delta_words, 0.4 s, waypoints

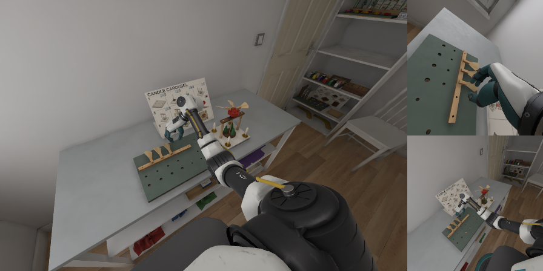R -143 555 505, -5 100 -1, -96 -5 -28, 22, tips 15 28 124, 24 65 125, 6 66 125, -10 40 66, -22 39 60. Base. Head -36 45. Camera 683, 1 72 69, 100 -2 0

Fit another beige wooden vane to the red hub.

R left 42 down 58 near 19 ccw 16t500500500i500501500m500500500r500500500l500500500 B500500500
